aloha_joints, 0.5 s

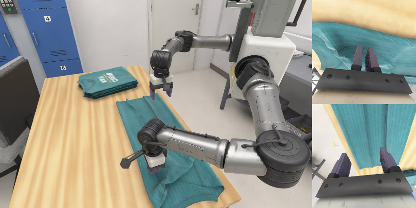R joints 95 -21 -88 68 94 -92 -38, 410 254 168, 0 -1 -100, 79 61 0, 71. L joints 106 96 -117 109 85 -81 51, 351 566 51, -1 0 -100, 60 -80 0, 12. Torso joints 220. Base. Camera 228 943 622, 23 -78 -58, -96 -29 0
[1.850, 1.675, -2.034, 1.895, 1.484, -1.411, 0.883, 0.13, 1.658, -0.369, -1.537, 1.193, 1.643, -1.608, -0.666, 0.75, 0.220, 0.000, 0.000, 0.000]

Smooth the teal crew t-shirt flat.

[1.806, 1.684, -2.062, 1.865, 1.469, -1.337, 0.848, 0.16, 1.658, -0.369, -1.537, 1.192, 1.643, -1.608, -0.667, 0.75, 0.220, 0.000, 0.000, 0.000]
